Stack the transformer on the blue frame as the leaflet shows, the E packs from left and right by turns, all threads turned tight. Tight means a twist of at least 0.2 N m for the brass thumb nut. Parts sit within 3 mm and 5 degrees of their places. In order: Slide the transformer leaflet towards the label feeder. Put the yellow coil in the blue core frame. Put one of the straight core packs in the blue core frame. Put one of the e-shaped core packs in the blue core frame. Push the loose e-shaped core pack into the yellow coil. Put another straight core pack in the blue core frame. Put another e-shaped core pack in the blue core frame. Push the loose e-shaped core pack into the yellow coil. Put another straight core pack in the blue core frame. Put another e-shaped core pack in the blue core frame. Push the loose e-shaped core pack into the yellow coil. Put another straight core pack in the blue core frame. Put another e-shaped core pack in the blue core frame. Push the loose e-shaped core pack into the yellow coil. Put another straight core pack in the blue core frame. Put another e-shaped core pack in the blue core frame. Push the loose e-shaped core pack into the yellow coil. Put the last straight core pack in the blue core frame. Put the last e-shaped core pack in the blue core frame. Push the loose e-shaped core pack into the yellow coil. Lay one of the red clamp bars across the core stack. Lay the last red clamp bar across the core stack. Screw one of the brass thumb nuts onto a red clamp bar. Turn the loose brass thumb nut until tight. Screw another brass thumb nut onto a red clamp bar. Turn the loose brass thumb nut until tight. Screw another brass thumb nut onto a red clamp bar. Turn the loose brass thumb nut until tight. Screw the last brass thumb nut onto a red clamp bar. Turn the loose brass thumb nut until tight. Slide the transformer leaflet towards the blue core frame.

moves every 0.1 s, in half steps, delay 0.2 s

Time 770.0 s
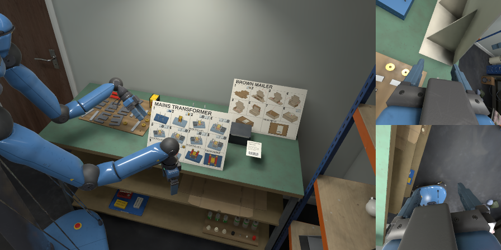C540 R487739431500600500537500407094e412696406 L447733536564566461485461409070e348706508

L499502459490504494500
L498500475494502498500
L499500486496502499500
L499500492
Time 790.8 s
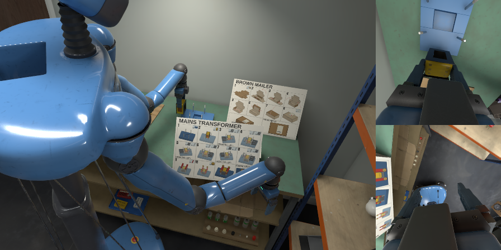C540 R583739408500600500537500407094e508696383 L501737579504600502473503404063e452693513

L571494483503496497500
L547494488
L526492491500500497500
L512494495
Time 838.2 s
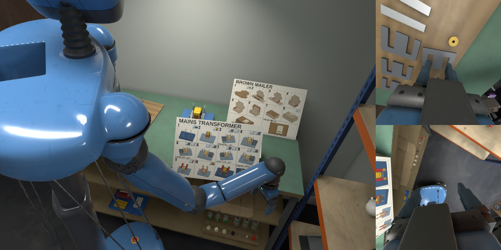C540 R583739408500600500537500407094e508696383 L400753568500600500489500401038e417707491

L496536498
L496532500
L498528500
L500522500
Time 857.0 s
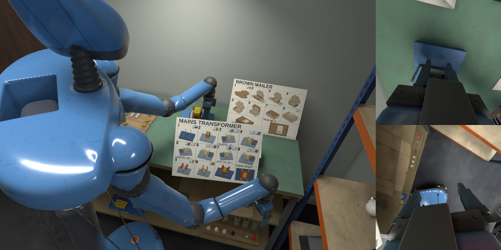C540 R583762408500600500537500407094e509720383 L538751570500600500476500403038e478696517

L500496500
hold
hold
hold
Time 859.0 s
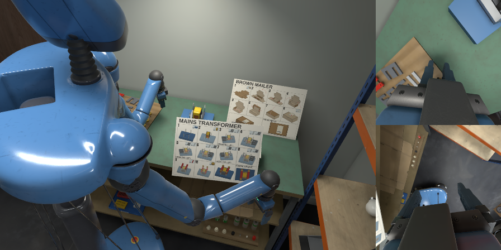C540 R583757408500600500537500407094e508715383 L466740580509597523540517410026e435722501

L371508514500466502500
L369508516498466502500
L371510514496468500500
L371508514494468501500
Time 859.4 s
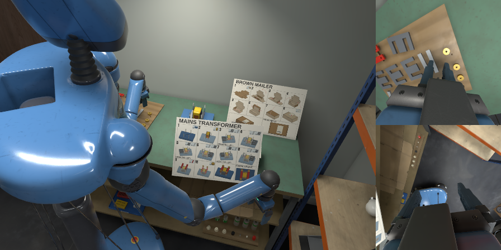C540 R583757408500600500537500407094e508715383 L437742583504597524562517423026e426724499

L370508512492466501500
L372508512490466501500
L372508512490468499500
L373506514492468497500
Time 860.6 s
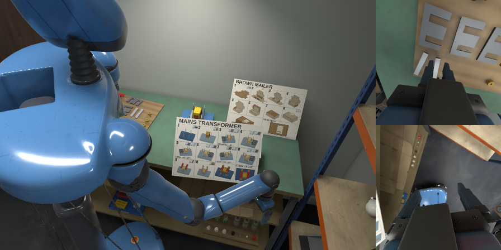C540 R583757408500600500537500407094e508715383 L366751589499600503596502473026e399711517

L500504500
hold
hold
hold
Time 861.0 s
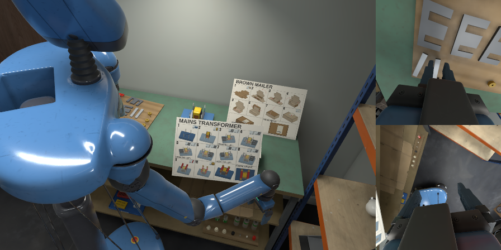C540 R583758408500600500537500407094e508715383 L366753589500600501596500473026e399711518

hold
L500516500498500500500
L498534500
L498536500
L500532500
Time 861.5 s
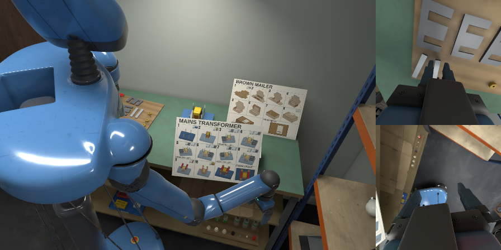C540 R583757408500600500537500407094e508715383 L366756589500600500596500473026e399711518

L500528500
L500522498
L500512498
hold
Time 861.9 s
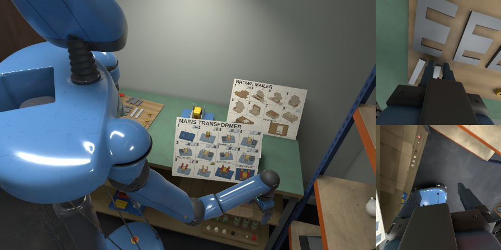C540 R583757408500600500537500407094e508715383 L366763590500600500596500473026e399711517

L500500500
L500500500500500500474
hold
hold
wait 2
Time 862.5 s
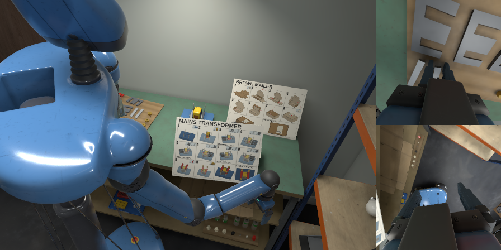C540 R583757408500600500537500407094e508715383 L366764589500600500596500473024e400711517

hold
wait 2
L500472500
L506448499502504500500
L532444496506518503500
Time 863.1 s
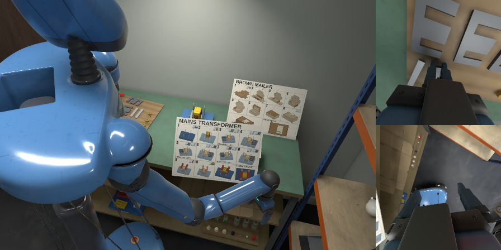C540 R583757408500600500537500407094e508715383 L366763589500600500596500473015e400711517

L563454490509534505500
L595466484511552507500
L615478482513562506500
L623484481513566506500
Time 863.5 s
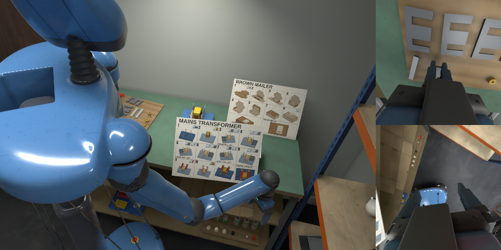C540 R583757408500600500537500407094e508715383 L373753588498600504592504460015e404715514

L623484483511568509500
L625484483511568509500
L625482481511568507500
L624482479509568507500
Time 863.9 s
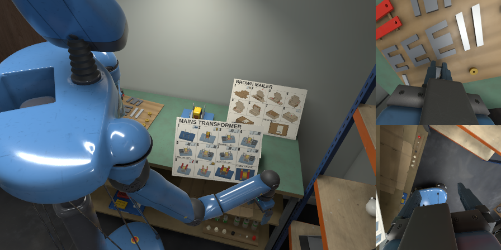C540 R583757408500600500537500407094e508715383 L403748584497599517556516418015e415722503

L624484479505568507500
L624484479505566507500
L627484481507566507500
L627484481511566507500
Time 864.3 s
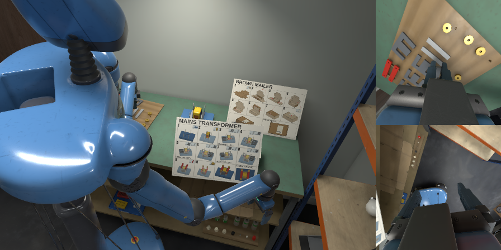C540 R583757408500600500537500407094e508715383 L430744579501597523507523403015e423725496

L627482481511566507500
L626482479509568507500
L626482479505568507500
L626484479505566509500
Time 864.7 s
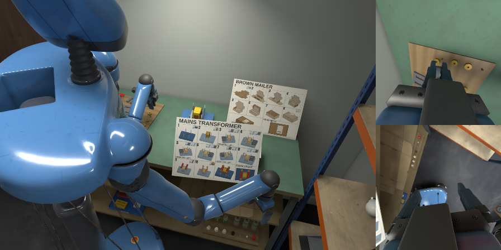C540 R583757408500600500537500407094e508715383 L458741574509596528458529414015e430726493

L626484479505566509500
L624484477503566512500
L624482477503566512500
L624482477503566512500
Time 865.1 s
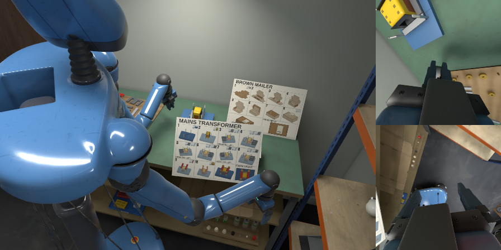C540 R583757408500600500537500407094e508715383 L486738569515596525419527448015e439723496

L624482477503566512500
L620482477504564514500
L610486478500560514500
L583500484498544514500
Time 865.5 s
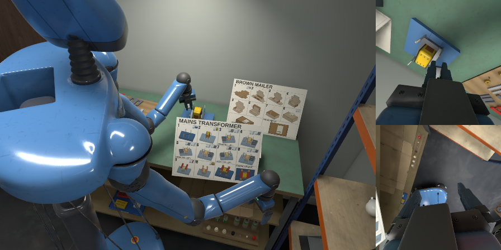C540 R583757408500600500537500407094e508715383 L514734564517597520402518495015e453717501

L551514490499528512500
L524520495497514508500
L506518497495504509500
L498512498491500511500
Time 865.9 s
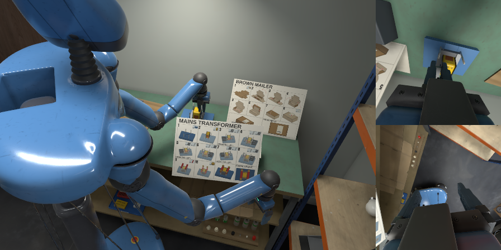C540 R583758408500600500537500407094e508715383 L530735560511598514403508524015e466709505

L496508498490500513500
L496502498493500511500
L498500498
hold
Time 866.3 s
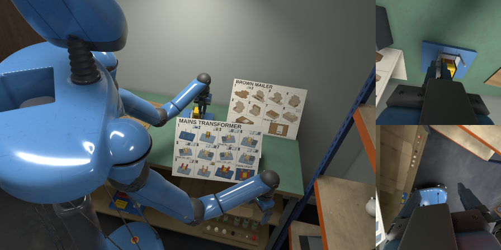C540 R583757408500600500537500407094e508715383 L529738560503600507403501525015e469706507

hold
hold
hold
hold
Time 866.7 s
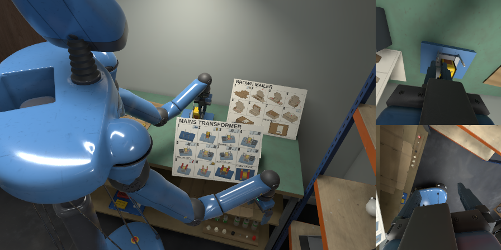C540 R583757408500600500537500407094e508715383 L529738560502600507403500525015e470705507

L500506502
L500512502502500500500
L500514500
L498512498
L498508496
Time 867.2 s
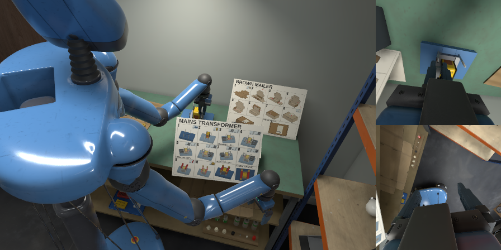C540 R583758408500600500537500407094e508715383 L529740560502600507403500525015e470705507

L497506494
L499512494
L500522496
L500528496498500500500
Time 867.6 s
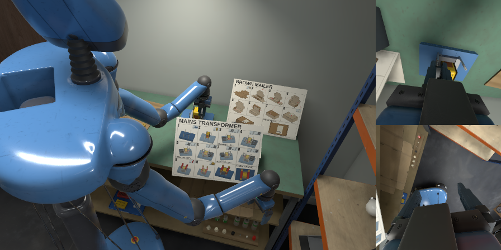C540 R583757408500600500537500407094e508715383 L529742559502600508403500525015e469706506

L498526498494500501500
L498522498492500501500
L500518500490500501500
L500522500492500503500
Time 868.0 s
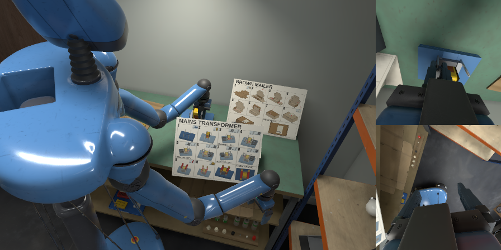C540 R583757408500600500537500407094e508715383 L529747559502600507403500525015e468707506

L500528500
L498522500500500500500
L498510500
hold
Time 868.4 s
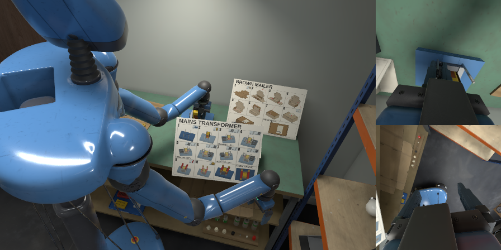C540 R583757408500600500537500407094e508715383 L529752559500600501403500525015e469706507

L498500500
hold
hold
L500500500498500500510
L500500500498500500508
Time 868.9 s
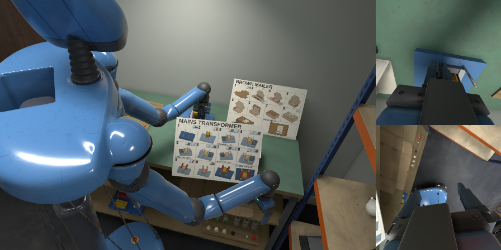C540 R583757408500600500537500407094e508715383 L529754560500600501403500525015e468706507

hold
hold
hold
hold
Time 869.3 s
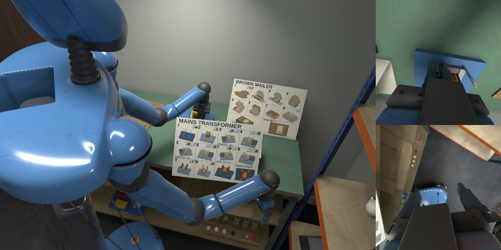C540 R583757408500600500537500407094e508715383 L529754560500600501403500525021e469706508

L500494500
L500472498
L500448500
L500432500502500498500
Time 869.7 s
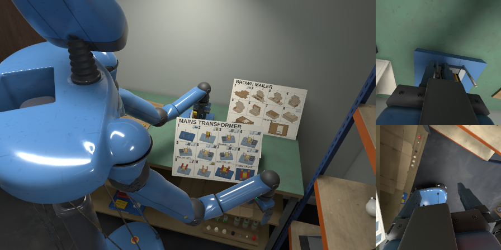C540 R583757408500600500537500407094e508715383 L529754560500600500403500525023e469706508

L496428502504496498500
L481438512509484491500
L461454527512468482515
R498500500 L431482543510448481500
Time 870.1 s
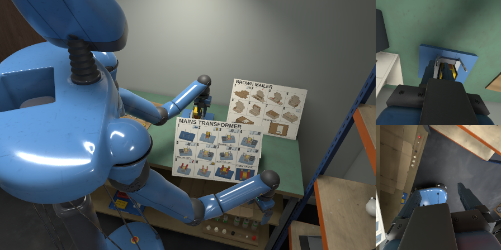C540 R583758408500600500537500407094e508715383 L529741560502600502403501524023e470705509

L410504553506432485500
L402514556501426490500
L402514556497426492500
L402514554495426493500
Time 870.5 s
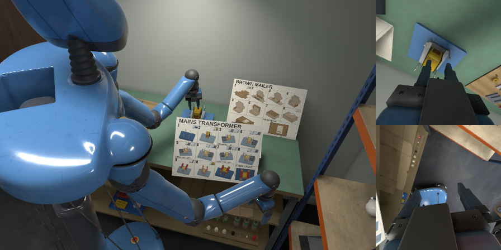C540 R583758408500600500537500407094e508715383 L518735567511599511401512494036e459711508

L400516555495426493500
L400514553493426495500
L400514553490426497500
L400514553488426499500
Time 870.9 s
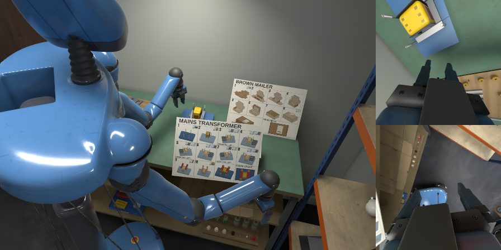C540 R583758408500600500537500407094e508715383 L493739581510598515425517436038e449714510

L400514553488426499500
L402514552490426499500
L401514550492426499500
L399512551490426499500
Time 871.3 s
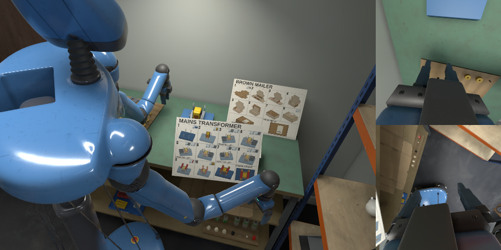C540 R583758408500600500537500407094e508715383 L471742593504599510473511404038e441713517

L399512551490426501500
L402514552492426501500
L402514552494426501500
L402512552496426500500
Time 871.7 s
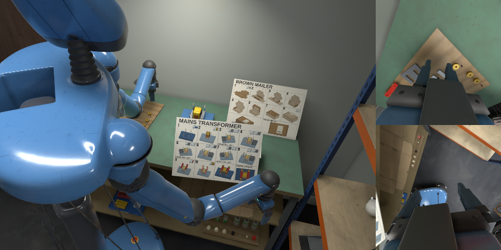C540 R583758408500600500537500407094e508715383 L449745604501600504529503404038e434707526

L407512550498430500500
L426510539500444500500
L449506526502460500500
L473502513502480502500
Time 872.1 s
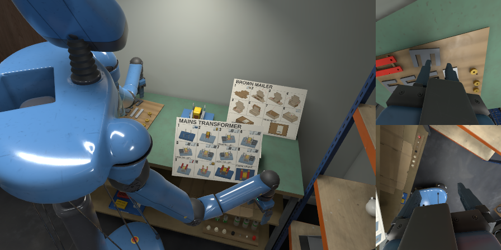C540 R583758408500600500537500407094e508715383 L427749616500600499576500435038e425698536

L494498503500494502500
L502498500
hold
hold
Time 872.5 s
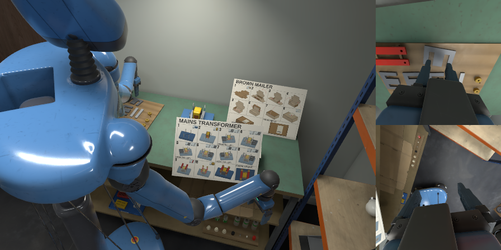C540 R583758408500600500537500407094e508715383 L420750619500600500587500450038e421694539

R500506500e500506500 L500508500e500508500
R500518500e500518500 L500518500e500518500
R500522500e500522500 L500520500e500524500
R500512500e500514500 L500512500e500516500
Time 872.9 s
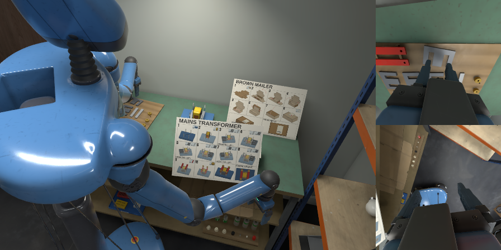C540 R583758408500600500537500407094e508715383 L420750619500600500587500450038e421695539

hold
hold
hold
hold
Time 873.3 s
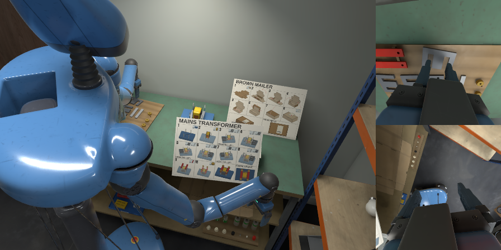C540 R583761408500600500537500407094e508719383 L420753619499600500587500450038e421698539

L500516498
L498532496
L497536494
L498532496502498498500
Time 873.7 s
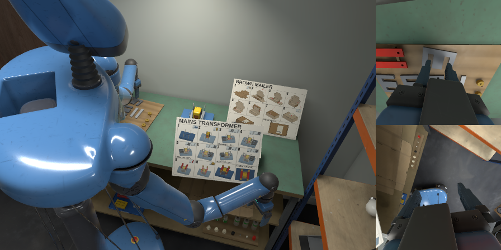C540 R583761408500600500537500407094e508718383 L420755619499600500587500450038e421698539

L500528498
L500524498500500500500
L502512502
L503502506
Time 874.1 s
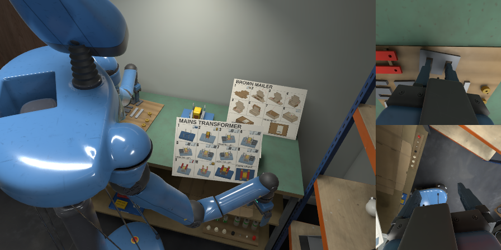C540 R583761408500600500537500407094e508718383 L420762618500600500587500451038e421700538

L503500506
L502500504
hold
L500498502
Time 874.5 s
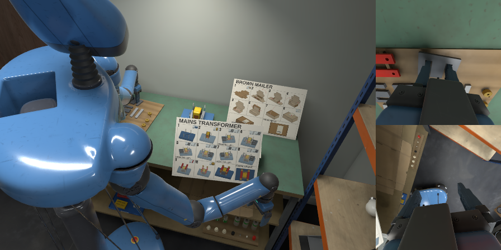C540 R583761408500600500537500407094e508718383 L420764619500600500587500450038e421698539

L500498502500500500462
hold
hold
hold
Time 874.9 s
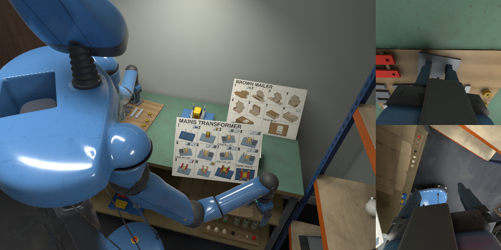C540 R583761408500600500537500407094e508718383 L420764620500600500587500450038e421698540

L500500498
hold
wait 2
L502474498
L507448495500496500500
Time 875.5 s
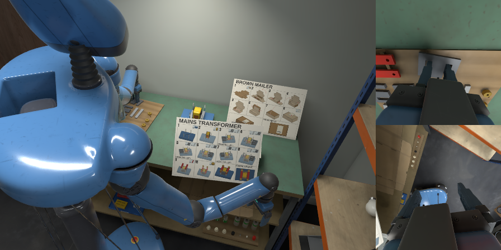C540 R583761408500600500537500407094e508718383 L421764620500600500587500450032e421698540

R500500498 L535444486500478500500
L565458468500458500500
L593476452500440500500
L610490444500430500500
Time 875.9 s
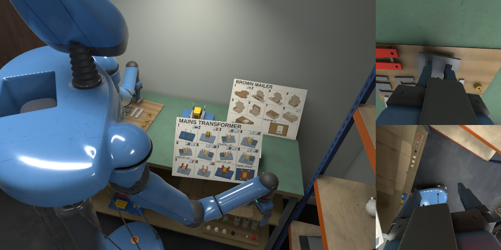C540 R583761408500600500537500407094e508718383 L424756618500600500590500457032e423700538

L616496442500426500500
L616496442500424498500
L616496442500424498500
L616496442500424500500
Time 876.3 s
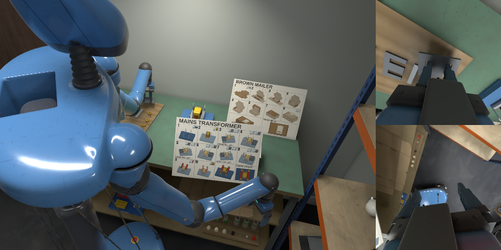C540 R583761408500600500536500407094e508718383 L447753607499600501600501506032e433709529

L616496442500424500500
L616496442500424498500
L616496444500424498500
L608496446500428500500
